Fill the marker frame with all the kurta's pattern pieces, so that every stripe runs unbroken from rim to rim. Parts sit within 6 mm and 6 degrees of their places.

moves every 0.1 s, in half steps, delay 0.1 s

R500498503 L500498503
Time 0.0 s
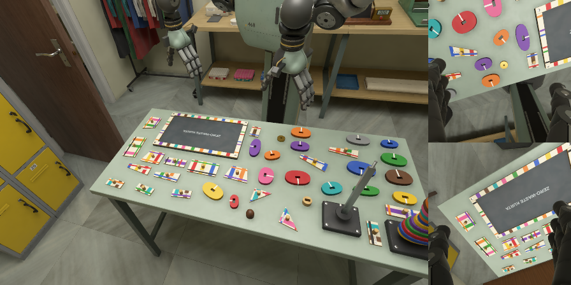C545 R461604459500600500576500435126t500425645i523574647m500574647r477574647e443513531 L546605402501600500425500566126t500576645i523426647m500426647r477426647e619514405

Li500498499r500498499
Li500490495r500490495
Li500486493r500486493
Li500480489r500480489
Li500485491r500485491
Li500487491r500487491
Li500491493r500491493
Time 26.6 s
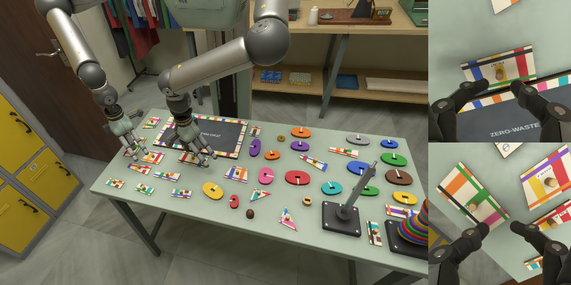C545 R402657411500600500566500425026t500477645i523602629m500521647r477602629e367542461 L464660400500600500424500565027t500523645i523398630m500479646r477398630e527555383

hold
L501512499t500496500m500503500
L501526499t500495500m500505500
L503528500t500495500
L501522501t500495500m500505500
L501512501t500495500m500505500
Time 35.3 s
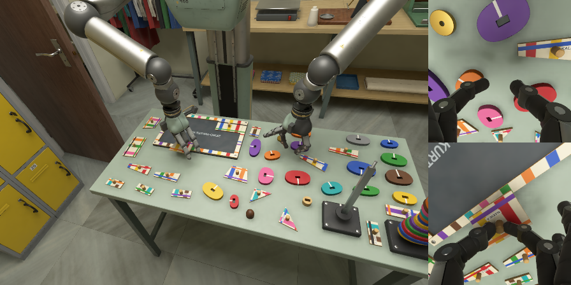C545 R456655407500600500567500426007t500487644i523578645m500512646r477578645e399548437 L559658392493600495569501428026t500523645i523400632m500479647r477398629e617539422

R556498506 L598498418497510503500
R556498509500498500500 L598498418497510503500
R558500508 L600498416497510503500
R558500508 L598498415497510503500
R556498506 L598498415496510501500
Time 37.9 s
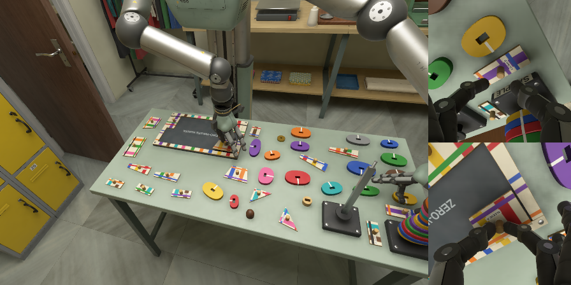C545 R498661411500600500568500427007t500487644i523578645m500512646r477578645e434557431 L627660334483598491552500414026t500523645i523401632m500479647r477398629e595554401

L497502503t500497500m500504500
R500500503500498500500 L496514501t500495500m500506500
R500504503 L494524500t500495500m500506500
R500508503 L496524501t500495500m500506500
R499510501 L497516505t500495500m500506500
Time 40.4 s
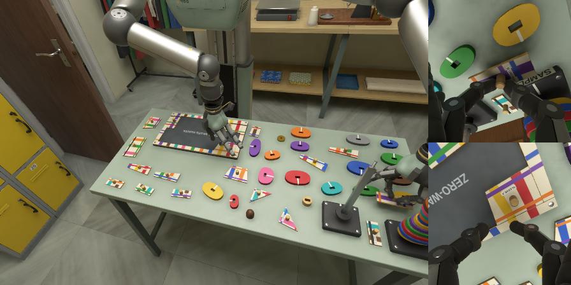C545 R488657410500600500574500433026t500477644i523600631m500521647r477600631e426554431 L617658341485598489559500419005t500513645i523411640m500490647r477420644e607544409

R428498497500486500500 L401490564500480500500
R428498500501486501500 L393496566500476500500
R428498497500484500500 L381498568501472501500
R431498497501484499500 L380498570501472501500
R428498497500486500500 L379498568501472501500
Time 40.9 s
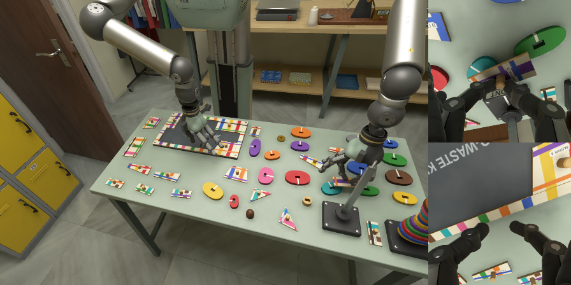C545 R468657408500600500583500444026t500477644i523601631m500521647r477601631e410550433 L588656358488598486575500434005t500513645i523411640m500490647r477421644e617539423

R428498497500486500500 L379498565501470501500
R431500497500486500500e455482516 L377498567501470501500
R431500497500486500500e458478516 L379498562500470503500
R429498496500484500500 L377498564500468503500
R432498499500484500500 L380498561501468501500
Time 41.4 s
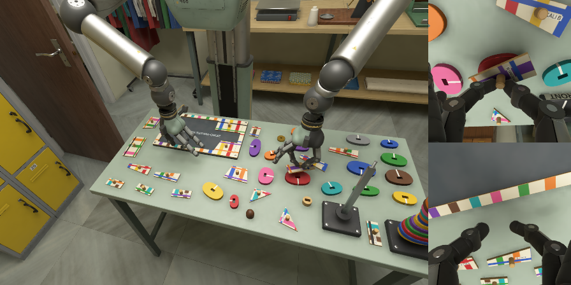C545 R451657407500600500589500455026t500477644i523601631m500521647r477601631e396545437 L559656374491598483589501455005t500513645i523411640m500490647r477421644e615540420

R429498499500486500500 L376498562501468501500
R428498497500486500500 L375498561500468500500
R428498497500486500500 L376498559500468500500e391542407
R428498497500484500500 L376498559501468501500e365542409
R429498496500484500500 L376498559501468501500e342538416
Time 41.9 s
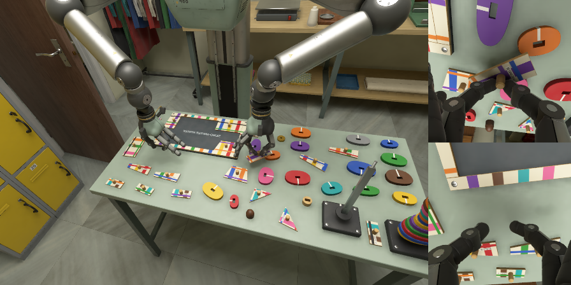C545 R430657406500600500595500469026t500477644i523601631m500521647r477601631e385541444 L523656391496598482599501486005t500513645i523411640m500490647r477421644e595550400

R429498499500486500500 L375498561500466500500e320530425
R429496499500486500500e469498525 L375496561500466500500e298502439
R432498499500486500500e470508527 L376496562501466501500e287472459
R429500499500486500500 L373496562501466501500e281454483
R429498499500484500500 L376496562500468500500e298462511
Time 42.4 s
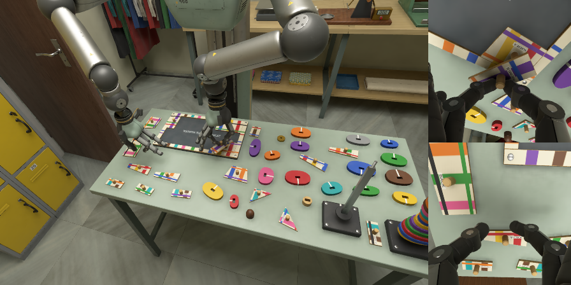C545 R411657404500600500599500483026t500477644i523601631m500521647r477601631e376539451 L490656407502598482599502517005t500513645i523411640m500490647r477421644e546553381

R431496497499484501500 L378496561500468500500e322476535
R431496497499486501500 L377498564501468501500e341478550
R432498496500486500500 L379498562501468501500e368494559
R434498498500486500500e485512519 L380498561501468501500e387512566
R437498495501486501500e485516519 L385498560501470501500e402518571
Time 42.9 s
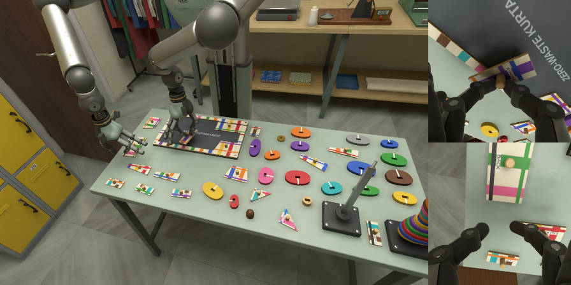C545 R392657403501600500600499497026t500477644i523601631m500521647r477601631e370537456 L457655423508598483589501545005t500513645i523411640m500490647r477421644e499547391

R439498498501486501500e491510514 L393498558501472501500
R449496497499488501500e494500505 L415502546500478503500
R460496498499492501500 L441510533500484503500
R477496499500494500500 L466520519500490503500
R489498499500496500500 L487528509e490532522
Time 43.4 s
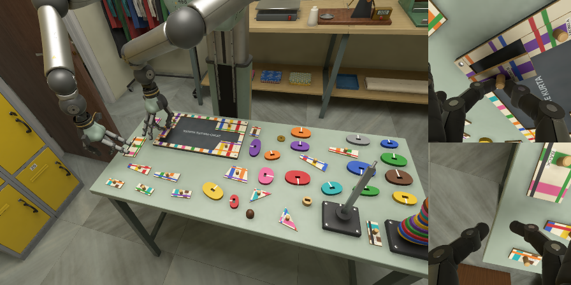C545 R377657402500600500600500508026t500477644i523601631m500521647r477601631e367538460 L433657435511598485578501563005t500513645i523411640m500490647r477421644e478552408

L500520503500500500500
R501498501 L501506501
hold
hold
hold
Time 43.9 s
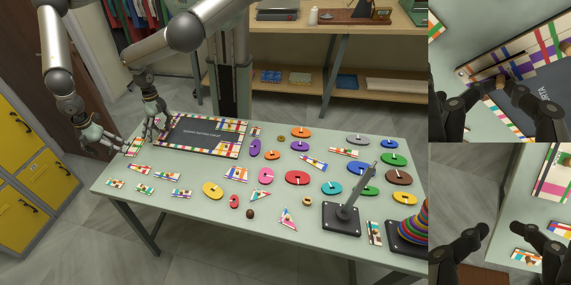C545 R376657402500600500600500509026t500477644i523601631m500521647r477601631e366538461 L431661435511598485577501564005t500513645i523411640m500490647r477421644e477556412

hold
L504500499
R506498500 L509500498
L509500498
L504500499
hold
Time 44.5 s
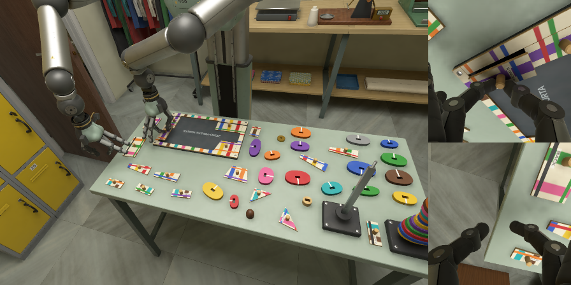C545 R376657402500600500600500509026t500477644i523601631m500521647r477601631e366538460 L432661435511598485577501564005t500513645i523411640m500490647r477421644e478556411

hold
hold
L503500500496498504500
L506500500493498507500
L506502500
L503504500
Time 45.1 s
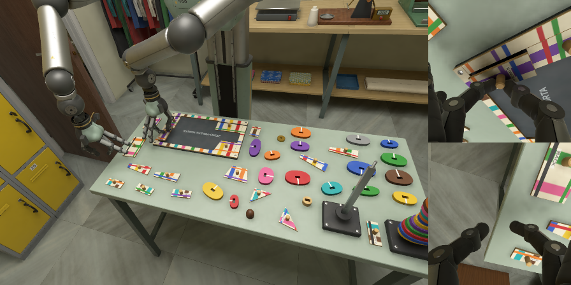C545 R376657402500600500600500509026t500477644i523601631m500521647r477601631e366538460 L432662435509598483577505564005t500513645i523411640m500490647r477421644e478556411

L500506500
L501508501
L501508501
L501506501t500494497m500510496r500501501
L501504501t500498499m500503499r500501500
